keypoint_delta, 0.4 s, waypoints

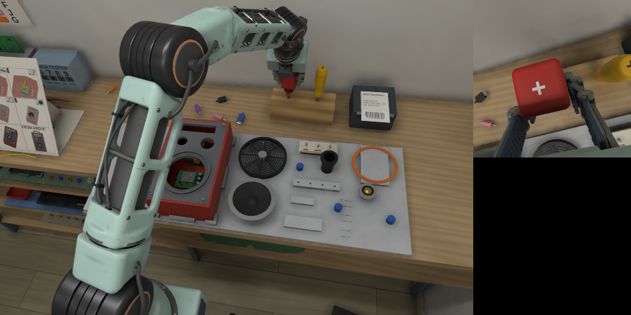R 86 713 757, 9 90 43, 98 0 -21, 41. Base. Camera 862, -7 82 57, 100 9 0

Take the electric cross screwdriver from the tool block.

R499408499510500498491500502 B500500500
